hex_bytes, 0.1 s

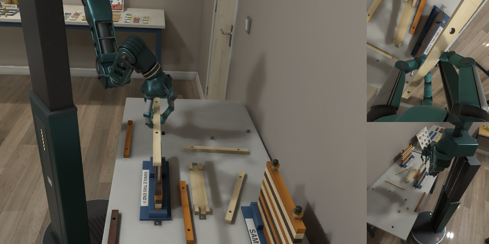R -50 562 983, 2 100 0, -100 2 -7, 40, tips 0 -15 156, 30 17 153, -30 17 153. Base. Camera 864, 3 50 87, 100 -6 0

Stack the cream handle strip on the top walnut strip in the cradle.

82881584B7E580180ED56800800800800800800800800800800800800
